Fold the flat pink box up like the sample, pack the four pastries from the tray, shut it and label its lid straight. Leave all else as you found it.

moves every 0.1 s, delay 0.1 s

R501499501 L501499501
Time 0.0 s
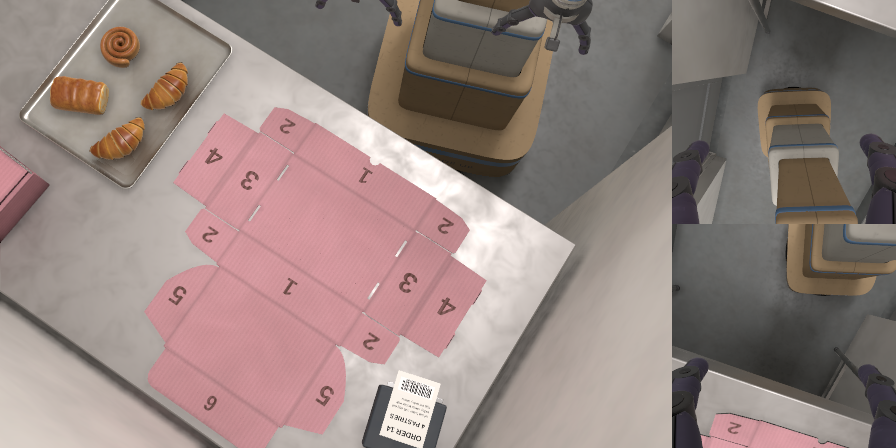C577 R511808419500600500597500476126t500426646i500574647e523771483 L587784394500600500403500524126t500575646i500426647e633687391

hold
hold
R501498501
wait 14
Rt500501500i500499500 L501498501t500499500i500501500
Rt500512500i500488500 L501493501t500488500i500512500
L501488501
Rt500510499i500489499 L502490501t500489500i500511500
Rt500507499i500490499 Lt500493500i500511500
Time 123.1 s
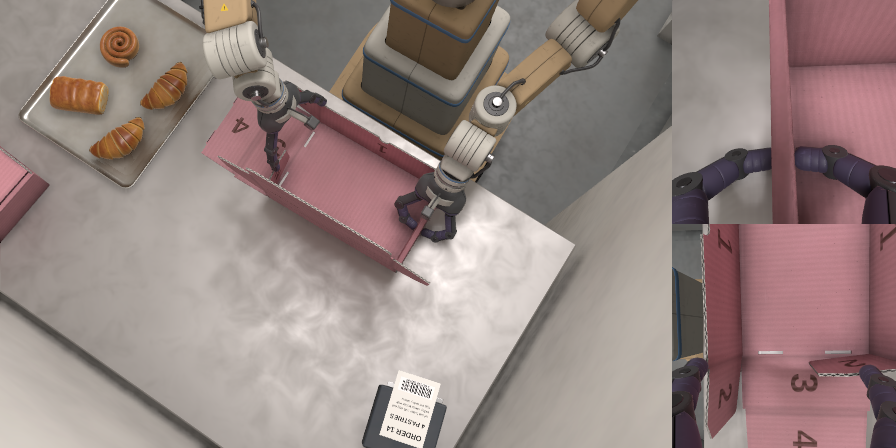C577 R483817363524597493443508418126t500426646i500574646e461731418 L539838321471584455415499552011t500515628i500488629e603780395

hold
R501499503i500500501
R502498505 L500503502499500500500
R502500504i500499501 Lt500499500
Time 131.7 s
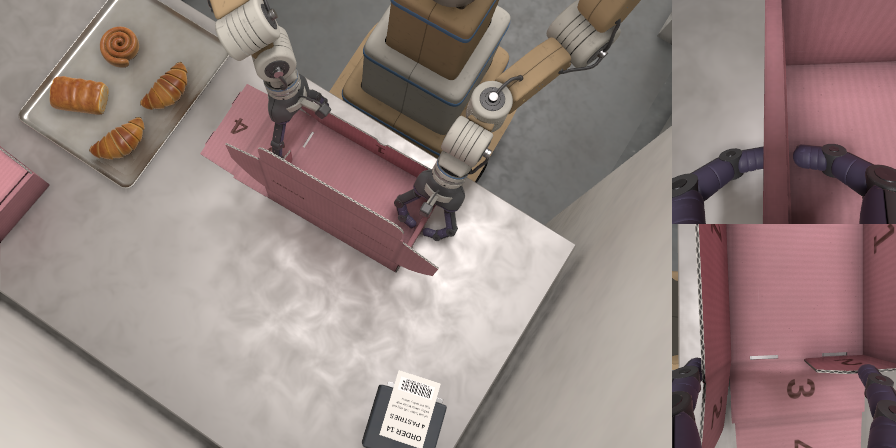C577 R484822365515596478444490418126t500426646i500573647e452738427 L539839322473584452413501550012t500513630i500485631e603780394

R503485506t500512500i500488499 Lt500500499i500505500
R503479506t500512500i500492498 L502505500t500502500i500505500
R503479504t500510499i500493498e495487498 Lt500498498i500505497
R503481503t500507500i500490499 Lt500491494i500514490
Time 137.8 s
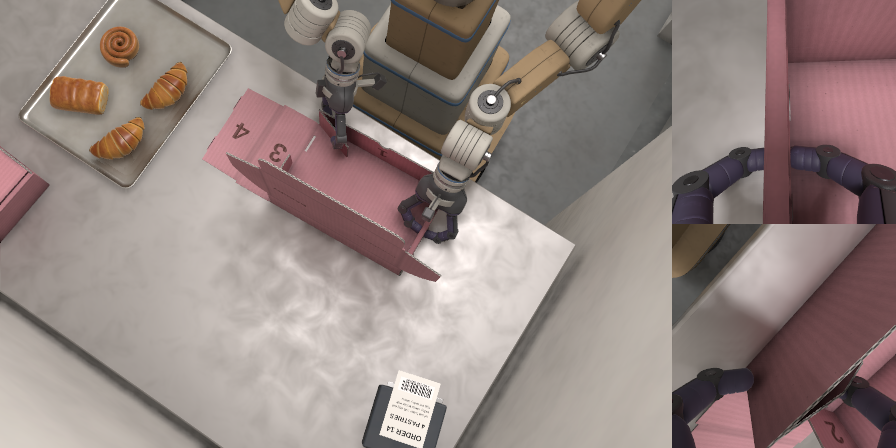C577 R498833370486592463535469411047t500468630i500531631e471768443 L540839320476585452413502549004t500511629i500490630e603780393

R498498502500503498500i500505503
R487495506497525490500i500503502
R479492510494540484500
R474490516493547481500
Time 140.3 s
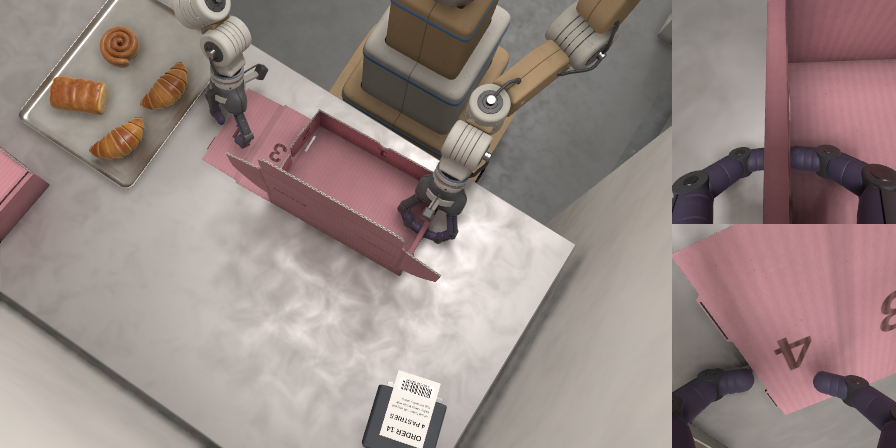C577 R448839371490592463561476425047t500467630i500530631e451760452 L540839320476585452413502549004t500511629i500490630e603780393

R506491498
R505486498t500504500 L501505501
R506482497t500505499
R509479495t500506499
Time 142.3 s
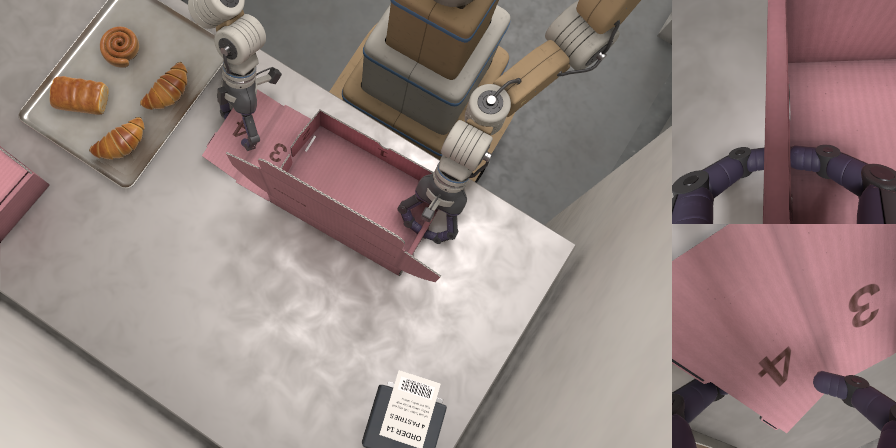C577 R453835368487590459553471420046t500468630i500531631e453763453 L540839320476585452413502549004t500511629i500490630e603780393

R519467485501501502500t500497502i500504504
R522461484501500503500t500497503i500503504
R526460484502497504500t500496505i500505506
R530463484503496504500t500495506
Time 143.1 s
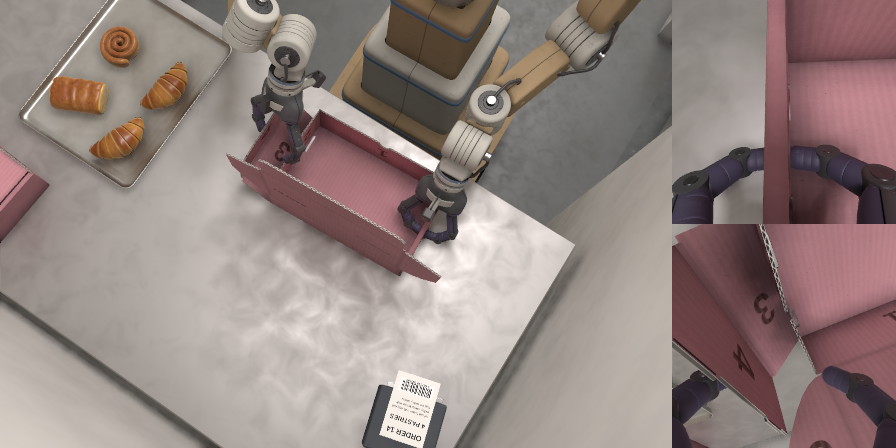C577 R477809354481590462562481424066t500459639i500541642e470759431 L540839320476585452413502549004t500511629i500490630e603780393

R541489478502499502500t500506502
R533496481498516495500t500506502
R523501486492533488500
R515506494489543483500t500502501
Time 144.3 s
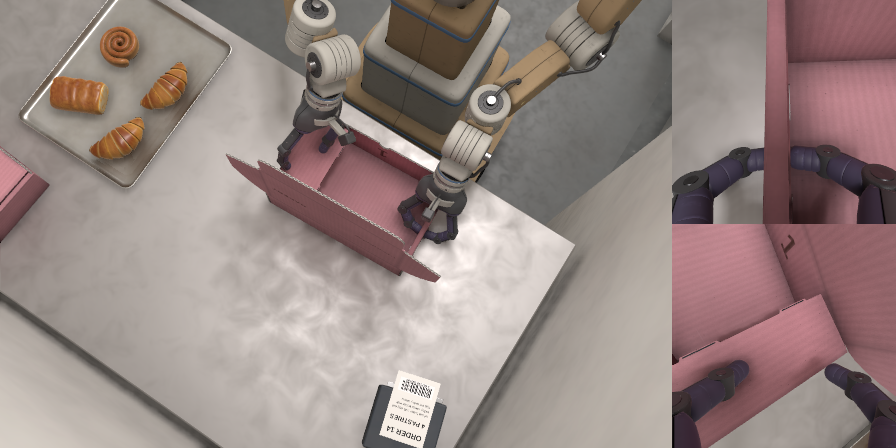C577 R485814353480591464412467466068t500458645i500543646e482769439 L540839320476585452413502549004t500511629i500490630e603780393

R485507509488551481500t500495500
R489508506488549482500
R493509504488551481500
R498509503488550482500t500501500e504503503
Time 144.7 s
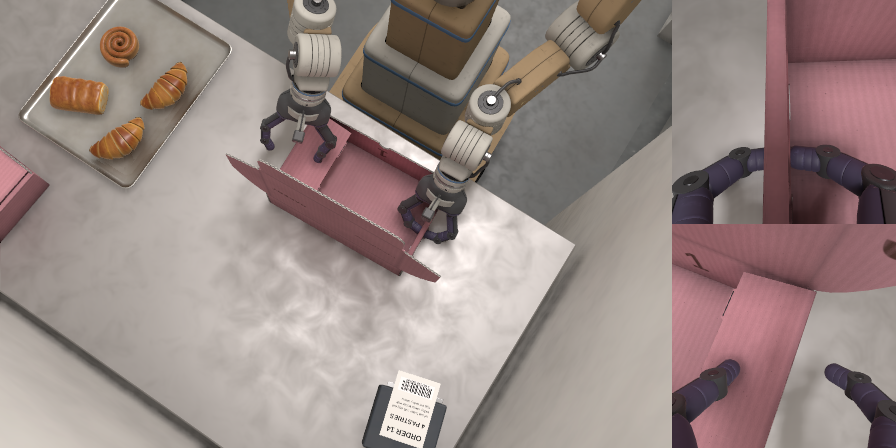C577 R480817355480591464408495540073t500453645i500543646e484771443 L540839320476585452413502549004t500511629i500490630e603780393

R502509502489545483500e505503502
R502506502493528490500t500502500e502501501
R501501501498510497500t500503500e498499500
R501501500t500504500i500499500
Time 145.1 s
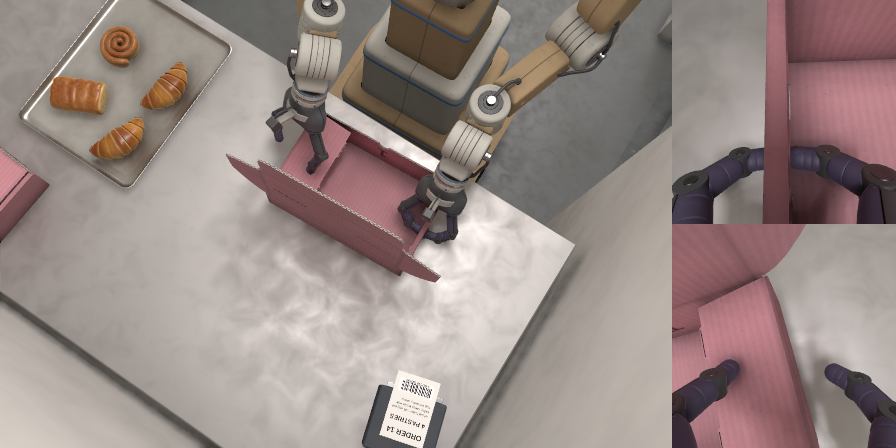C577 R481820356479591464435515574072t500454645i500543646e485772444 L540839320476585452413502549004t500511629i500490630e603780393

R506505497503498500500t500509500i500490499
R511508495506496499500t500515499i500479497
R509506497t500521496i500470493
Ri500478494
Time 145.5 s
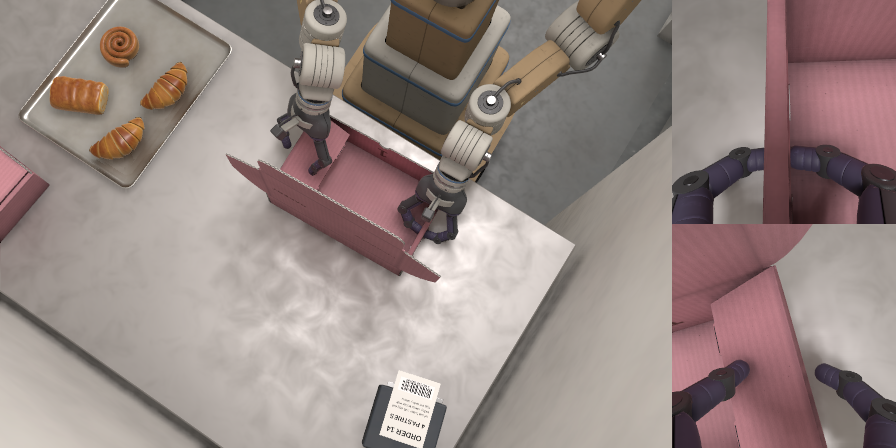C577 R484823354481593468433511573044t500468644i500528644e487770440 L540839320476585452413502549004t500511629i500490630e603780393

Rt500506498i500490497
Rt500498499i500496497
Rt500494500i500500498
Rt500493500i500501498
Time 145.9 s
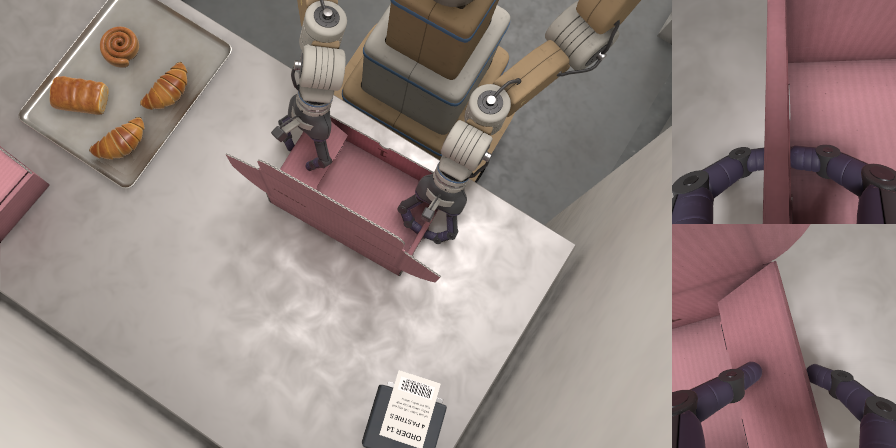C577 R484823354481593468432511573039t500471641i500527642e487770440 L540839320476585452413502549004t500511629i500490630e603780393

Ri500501499
Rt500496500i500503500
Rt500496500i500505500
Rt500496500i500506500
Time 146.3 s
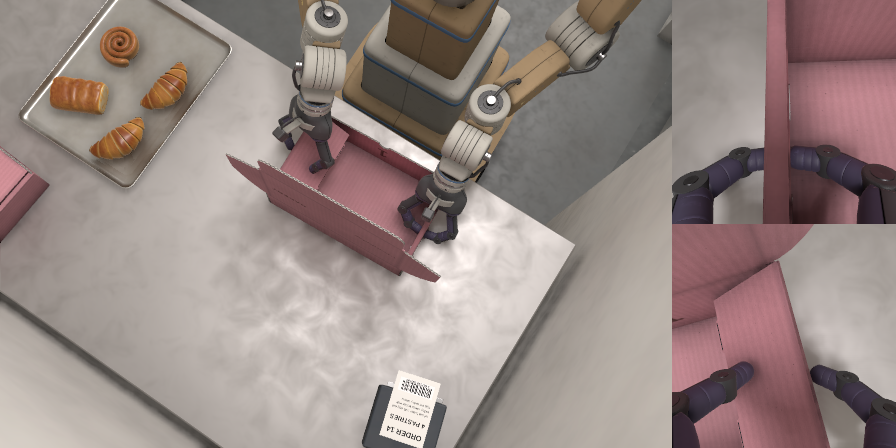C577 R484823354481593468432512573049t500465641i500531642e487770440 L540839320476585452413502549004t500511629i500490630e603780393

hold
Rt500493501i500508501
Rt500496499i500504497
R501502499500499501500t500499500i500501500
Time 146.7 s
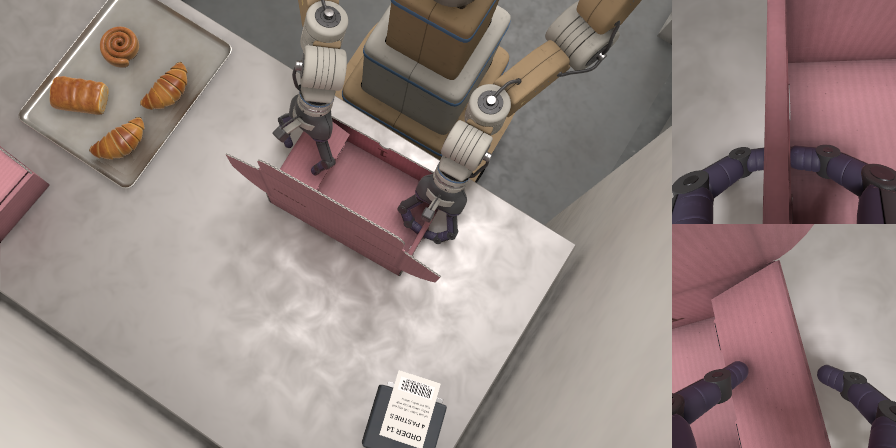C577 R484823354481593468432512573063t500459642i500538642e487770440 L540839320476585452413502549004t500511629i500490630e603780393

R501505499501497501500t500508499i500489498e497498498
R501507499501495502500t500517496i500478494
R500508500501494502500t500522494i500471490
R500508500501493502500t500519494i500474490
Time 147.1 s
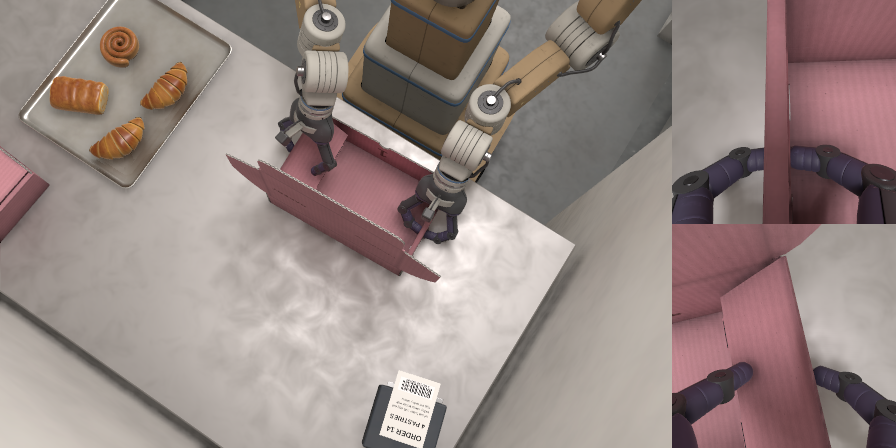C577 R484826354481593468428509569038t500473638i500528638e486770440 L540839320476585452413502549004t500511629i500490630e603780393

R501508499501493502500t500511497i500476492
R502508498501493502500t500505496i500479491
R503508498500493503500t500505492i500479483
R503508499498492504500t500503489i500486489
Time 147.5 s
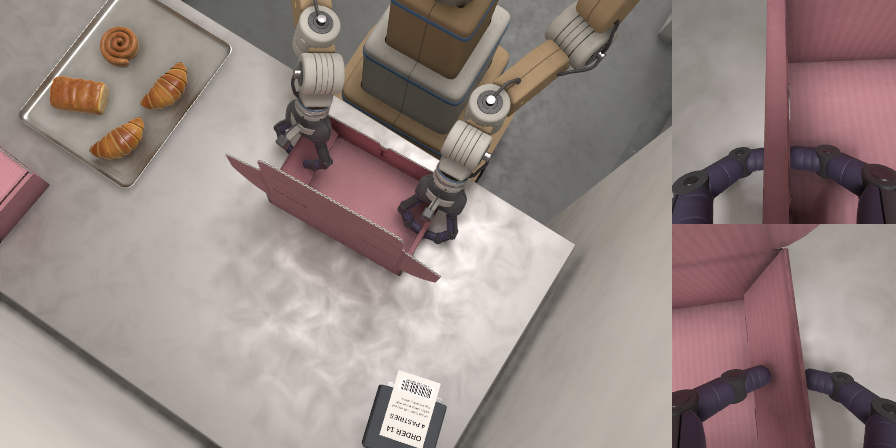C577 R482828354480593468422505562022t500482634i500520632e485770440 L540839320476585452413503548004t500510629i500490630e603780393

R504508499497491505500t500499494i500494495
R504507499497491505500t500499502i500498502
R502508500497492504500t500490506i500509505
R500508501495494501500t500490505i500509504
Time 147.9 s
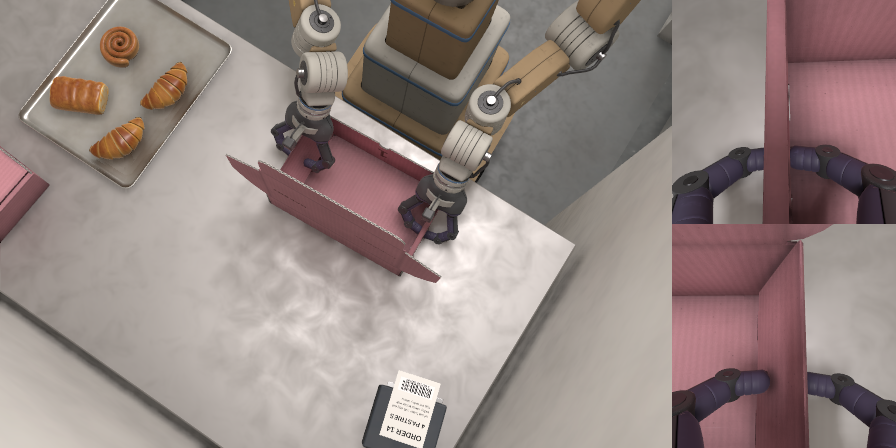C577 R482832354478590462414501552026t500479631i500522631e483771443 L541839320476585452413502548004t500510629i500490630e603780393

R498508502494496500500t500498500i500500501
R498508504493497499500t500507497i500495498
R498509505494498499500t500514494i500485494
R498507503494498499500t500517491i500480489
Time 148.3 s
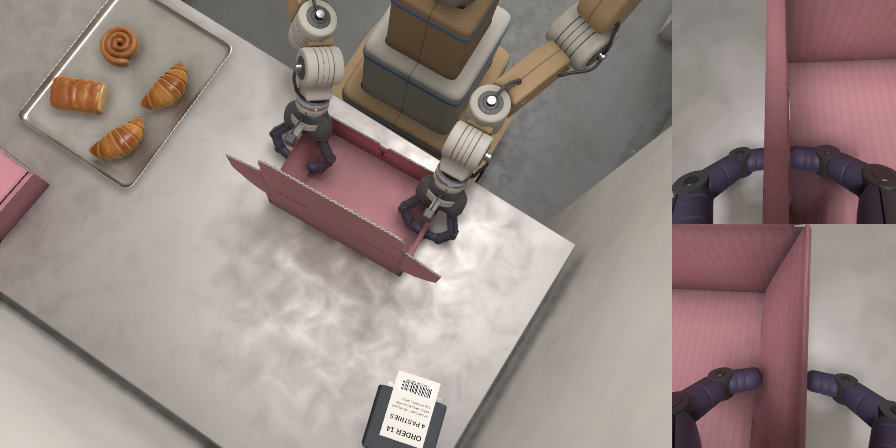C577 R482835354481586453412507547026t500478631i500520630e481774448 L540839320476585452413502549004t500510629i500490630e603780393

R497506502495498500500t500520489i500476485
R498507502496499500500t500520488i500477486
R500508501t500516491i500480490
R502508501500500500500t500511494i500485495
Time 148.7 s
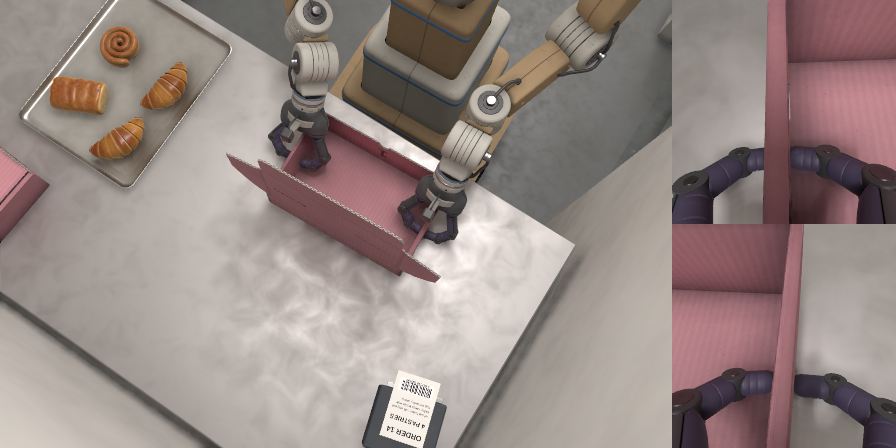C577 R480838354482583448411509545009t500488627i500513624e480774450 L540839320476585452413502549004t500510629i500490630e603780393

R504509501501500501500t500507496i500488498
R504509501502501502500t500507497i500488498
R503506501502502503500t500504499i500489498
R503503501502503504500t500503499i500491497
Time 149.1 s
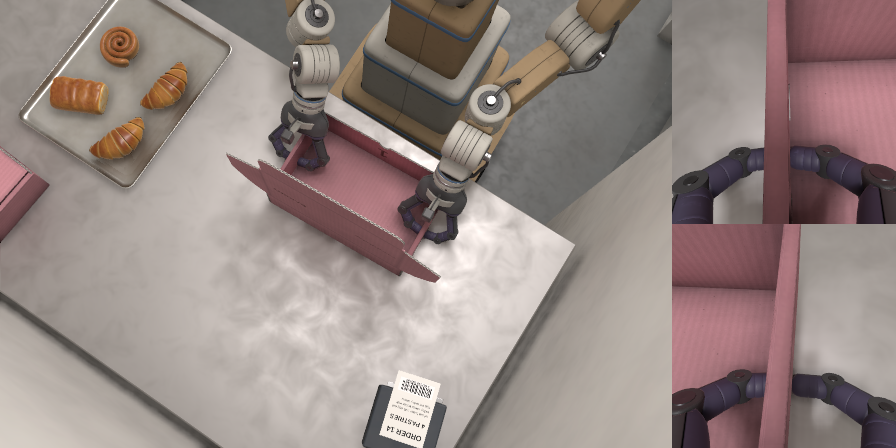C577 R480839355479584450412506547006t500490626i500512626e481774449 L540839320476585452413502549004t500510629i500490630e603780393

R503501501502503505500t500501500i500494498
R503500501502503504500t500499501i500499500
Rt500498502i500503501
Rt500497502i500505502
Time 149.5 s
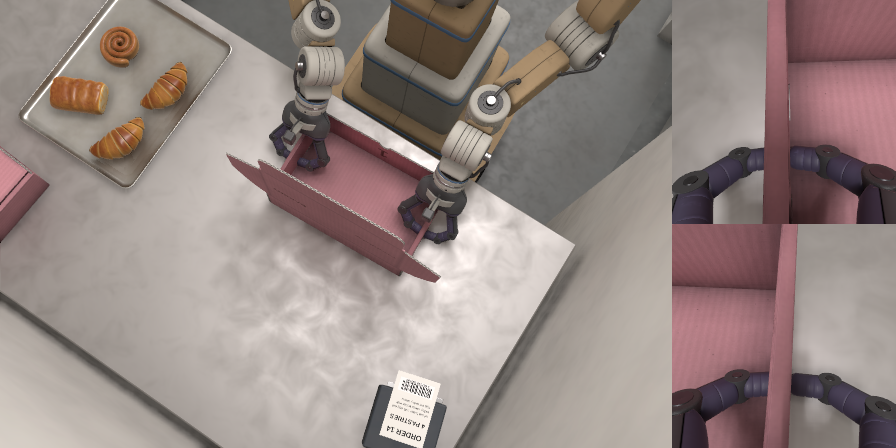C577 R480839355476584452413503549007t500488627i500511627e481774448 L540839320476585452413502549004t500510629i500490630e603780393

Rt500502501i500501502
Rt500498503i500502504
Ri500500503
R503499500501502504500t500498502i500497502
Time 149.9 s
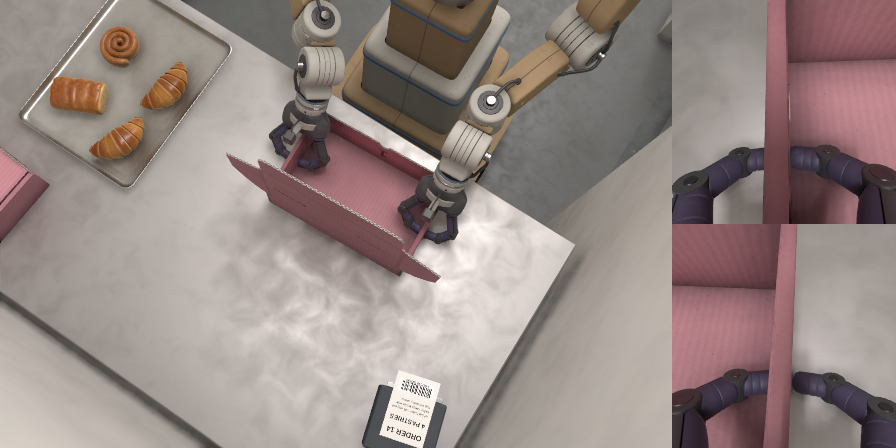C577 R480839355476584452413503549013t500485630i500514630e481774448 L540839320476585452413502549004t500510629i500490630e603780393

R502497500502503505500i500495500
R502497500502504506500t500501500i500495500
Ri500495500
R501499500501502503500t500502499i500499499
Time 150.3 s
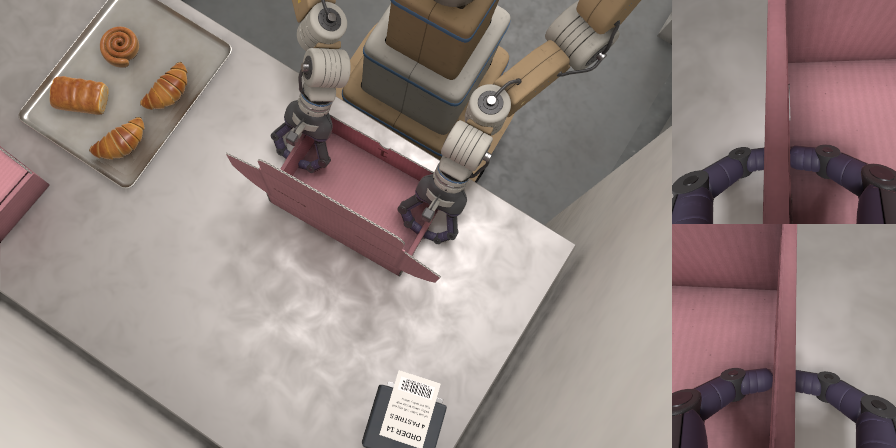C577 R479838355471584454414498551010t500484631i500510631e481773446 L540839320476585452413502549004t500510629i500490630e603780393

R501499500t500504498i500496497
Rt500506496i500494495
R502499500500501502500i500493495
Rt500506497i500493496
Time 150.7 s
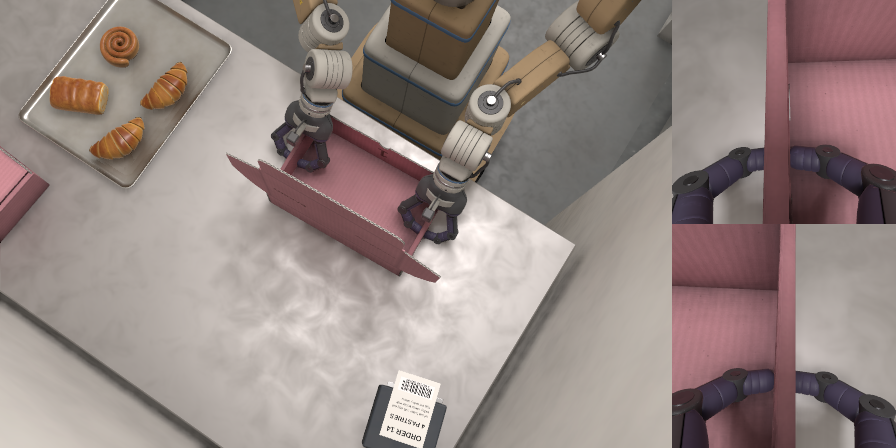C577 R479838355470584455415497552006t500486630i500508630e482772445 L540839320476585452413502549004t500510629i500490630e603780393

hold
Ri500494497
R502500500500501502500
R502501500501501504500t500504498
R502502500i500495497
R502505500i500495498
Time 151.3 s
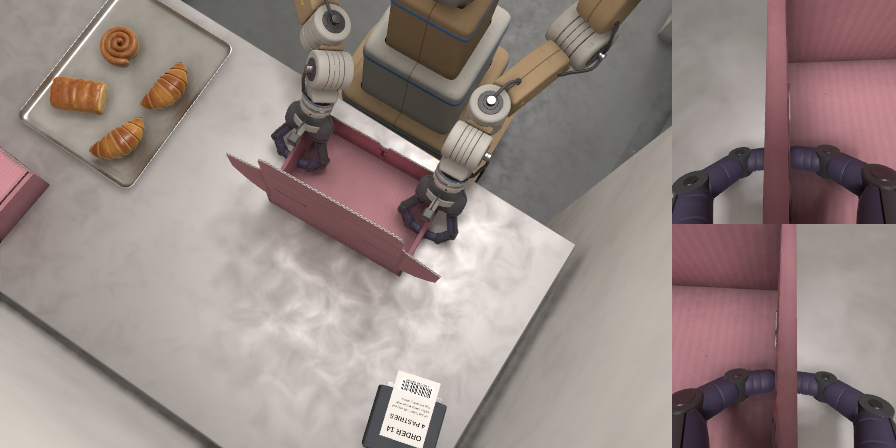C577 R479838355468584456415495552005t500487630i500508630e482772444 L540839320476585452413502549004t500510629i500490630e603780393

R502508500
R502510500
R502512500i500495498
R501514500
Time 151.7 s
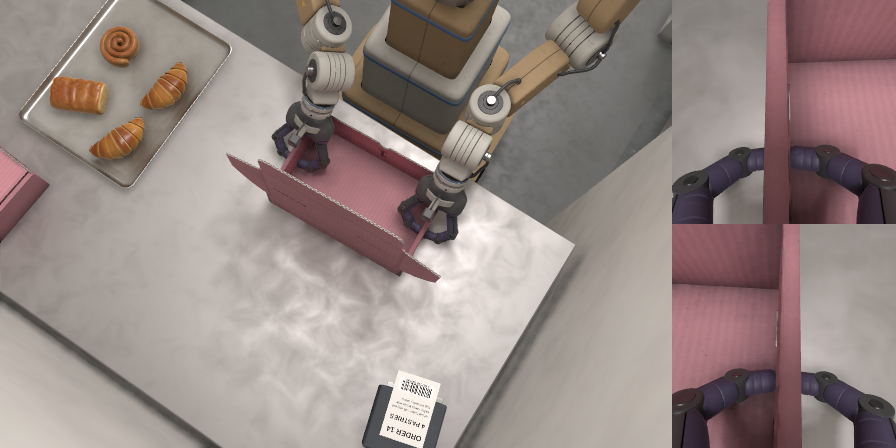C577 R479839355469585457415495552005t500488630i500509630e483772444 L540839320476584452413502549004t500510629i500490630e603780393

R501515501e503498494
R501517501t500502499
hold
R501516501
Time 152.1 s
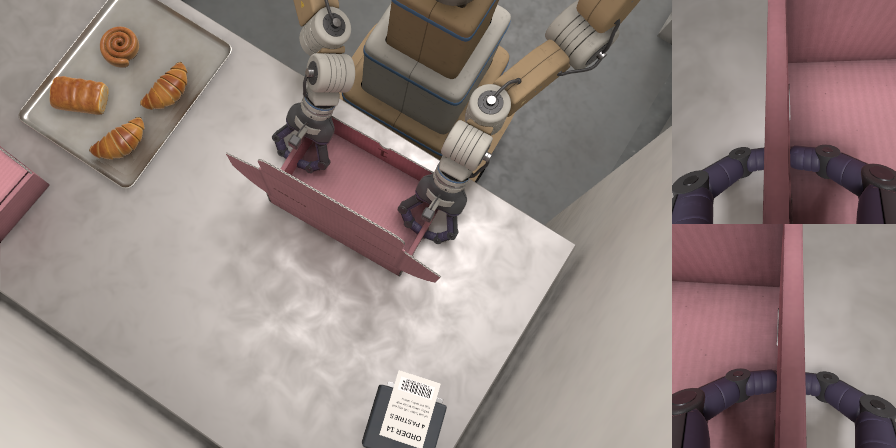C577 R480840355469585457415495552005t500488629i500510630e482771443 L541839320476584452413502549004t500510629i500490630e603780393

hold
hold
R501511501498501502500t500504498i500492496 L500504500
R502505501497501501500t500505498i500491496 L500503500499501501500t500487492i500520486
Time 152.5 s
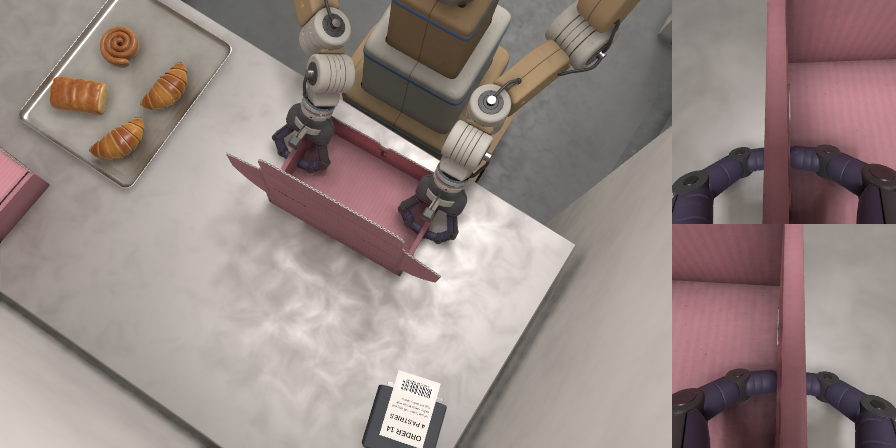C577 R480840355470585457415496552005t500488629i500510630e482771443 L540839320476585452413502549004t500510629i500490630e602780393

R503501500497501500500t500502499i500497499 L500501500t500496497i500508496
R503497500497499500500t500498500i500501500 L500498500499501502500t500501500i500499500
R504495500496498500500t500496500i500503500 L499495501499501503500t500503500i500497500
R504493499496498499500t500494500i500504499 L498494502500502503500t500505500i500495500
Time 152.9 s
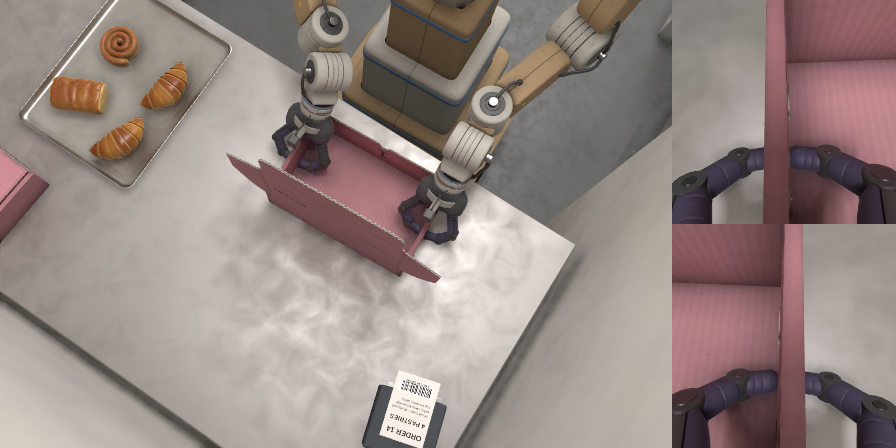C577 R480839355472585455414499551009t500487629i500513631e481773445 L540839320474584453413501550008t500512630i500488631e603780394

R503494500497498498500t500495500i500506499 L498494502500502503500t500508501i500493499
R502496501498499499500i500505499 L499496502500501502500t500506500
Ri500504500 Lt500503500i500496499
R500498501i500501500 Li500499500
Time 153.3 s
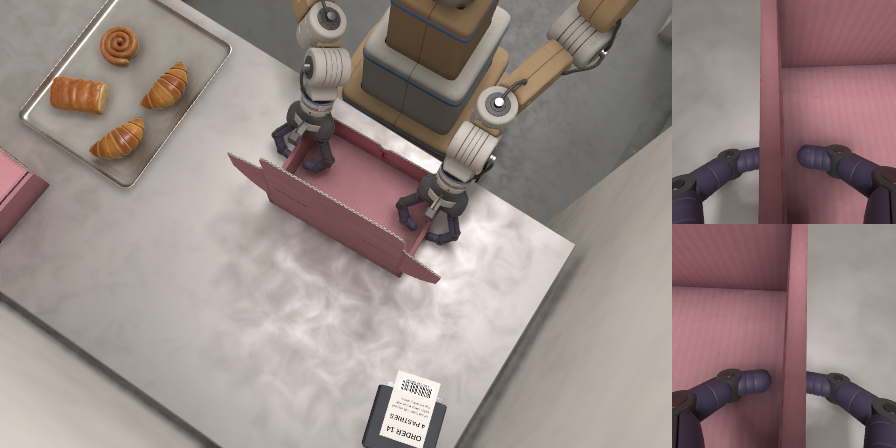C577 R481837355474584452413502550020t500482629i500519630e481773447 L539837320471584454414498551021t500519630i500481630e604780395

L501499501i500501500
hold
Rt500500501
hold
R500499502 L500498502
R499499502
hold
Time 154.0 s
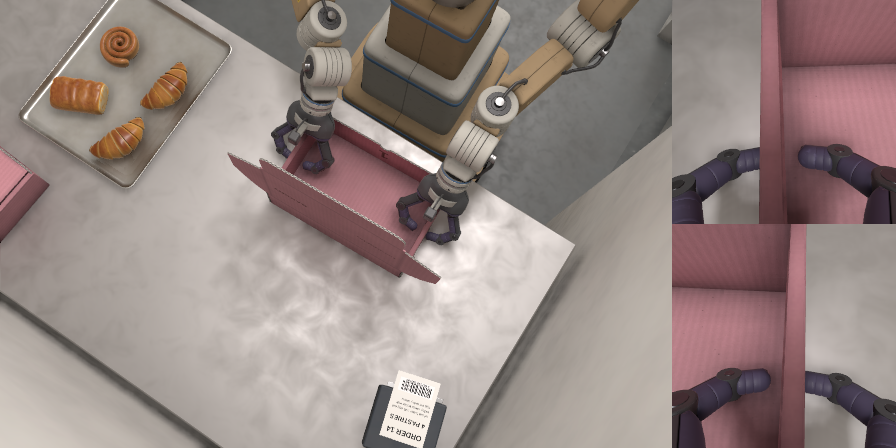C577 R481837355474584452413502550021t500481630i500519630e481773447 L539837320471584454414498551021t500519630i500482630e604780395

L500499501
hold
hold
R501496501500501500500t500495500i500504501 L501496499t500505500i500495500
R501491501501502501500 L502491497499500499500
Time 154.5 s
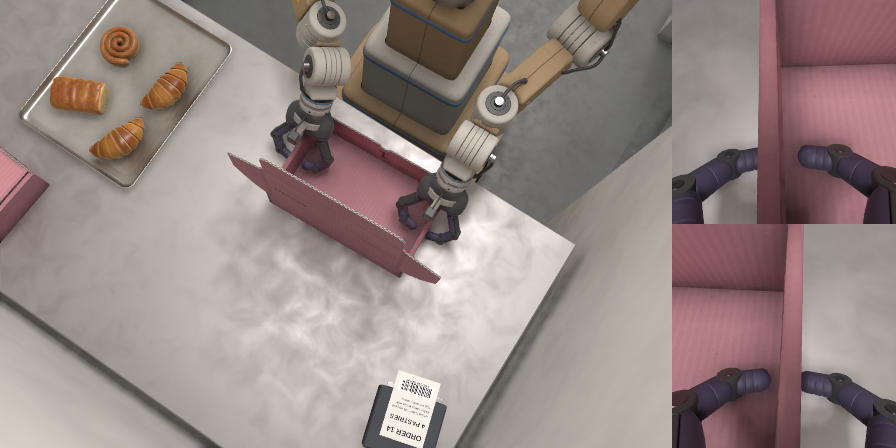C577 R481837355474584453414502550022t500481630i500519630e481773447 L539837320471584454414498551022t500520630i500481631e604780395

R500479501i500504500 L502478498
R500466501i500502500 L501465500t500501500e506500491
R500457501 L501457501e507499486
R500453502 L501453501
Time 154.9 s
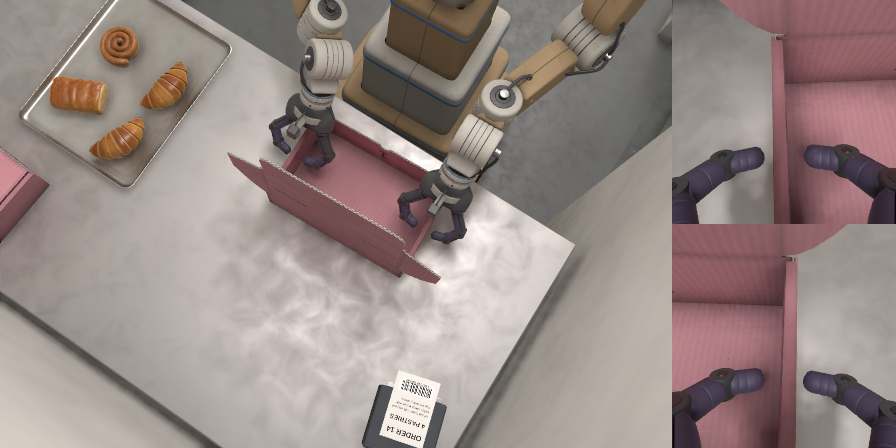C577 R481824355473584453414501551030t500476630i500523631e478773447 L540824319471584453414500551030t500524630i500477631e607780392

R499455505 L503455502
R498462507 L507462503
R498479506 L505478502
R500492503 L502491501
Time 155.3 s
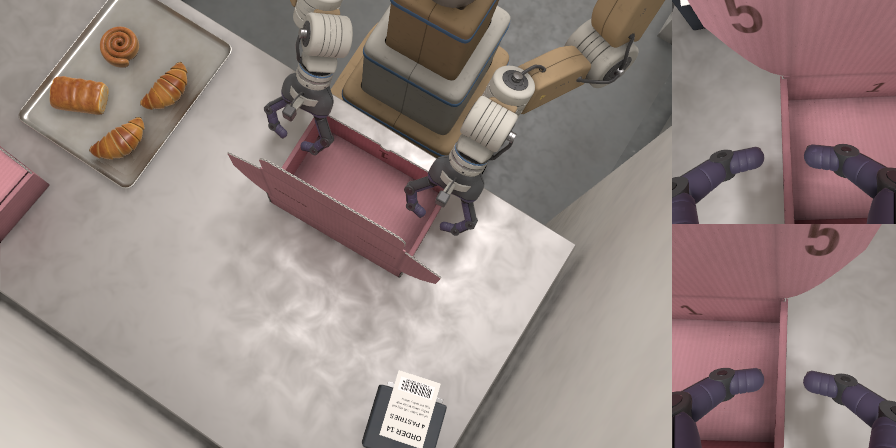C577 R480809357473584453414501551030t500476630i500523631e475772447 L542810320471584453414499551030t500524630i500477631e610779385

hold
hold
hold
Lt500506506i500494506
Lt500519515i500479515
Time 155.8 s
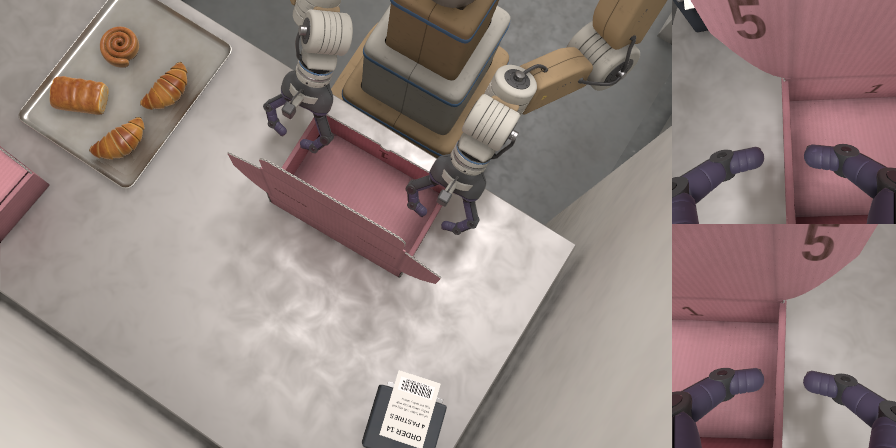C577 R480810357472584454414500552030t500476630i500523631e475772447 L542809320472584453414500551030t500524630i500477631e610779385

Lt500534517i500461517
Lt500541509i500457509
Lt500530502
Lt500517498i500486498
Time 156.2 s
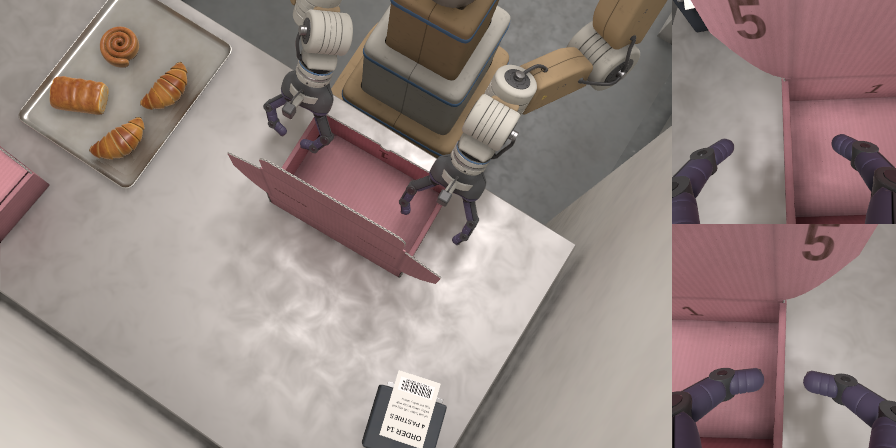C577 R480810357472584454414500552030t500476630i500523631e475772447 L542809320472584453414500551112t500564648i500435648e610779385

hold
hold
Lt500501500i500499500
Rt500494506i500506506
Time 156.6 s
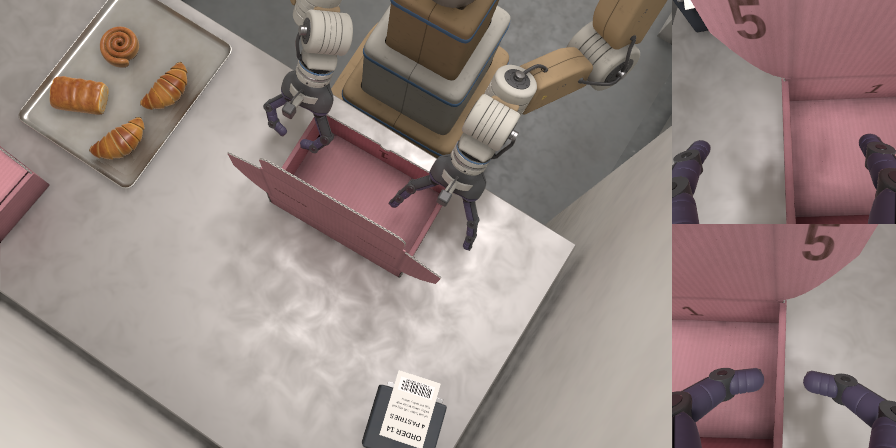C577 R480810357472584454414500552030t500476630i500523631e475772447 L542809320472584453414500551126t500574646i500427647e610779385

Rt500481514i500522515
Rt500461516i500539516
Rt500458509i500543509
hold
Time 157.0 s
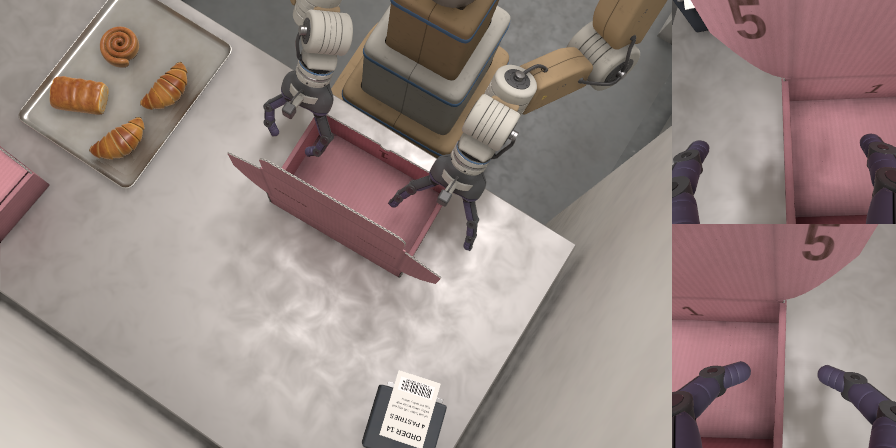C577 R480810357472584454414500552088t500448647i500552647e475772447 L542809320472584453414500551126t500575646i500426647e610779385

Rt500486498i500515498
Rt500495499i500505499
hold
hold
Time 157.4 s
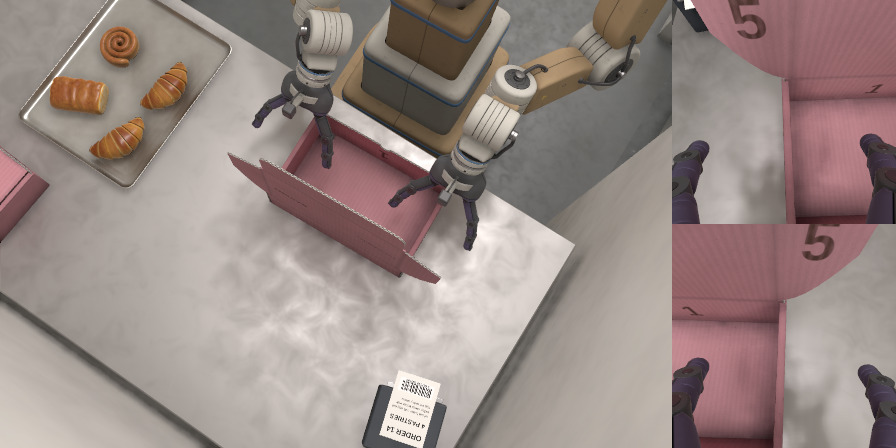C577 R480810357472584454414500552126t500426646i500574646e475772447 L542809320472584453414500551126t500575646i500426647e610779385

B499499505
B497498515
R500498502 B494497526
B492496536
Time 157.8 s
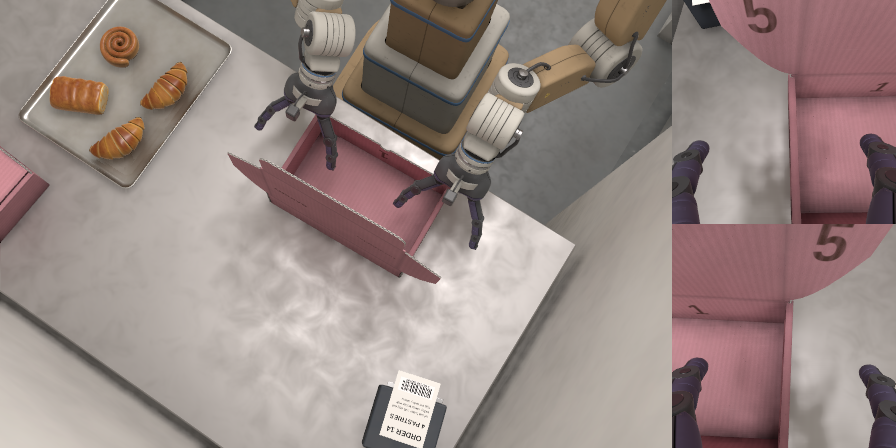C577 R484810355474584453412500548126t500425646i500574646e475772445 L547809320474584452412500548126t500575646i500426647e613779388

B490495545
B488494554
B486493561
B485492569
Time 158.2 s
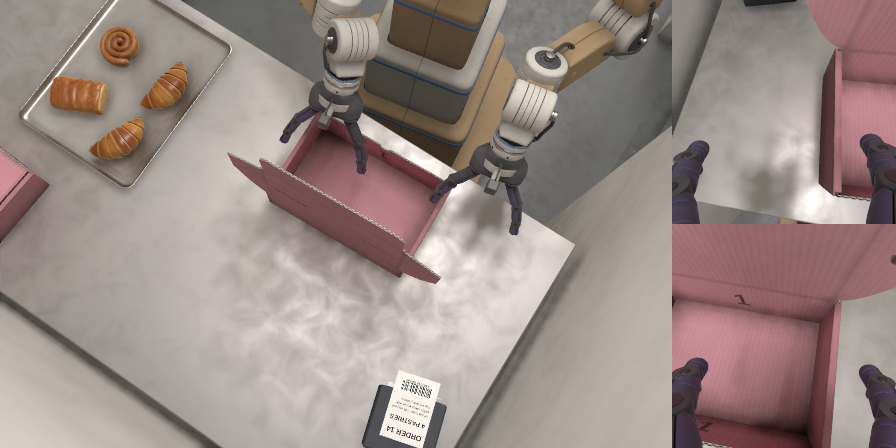C577 R499810351482584449406500534126t500425646i500574646e476772438 L567809326481584449406499534126t500575646i500426647e621779404

B484491573
B483490578
B482490579
B482491580
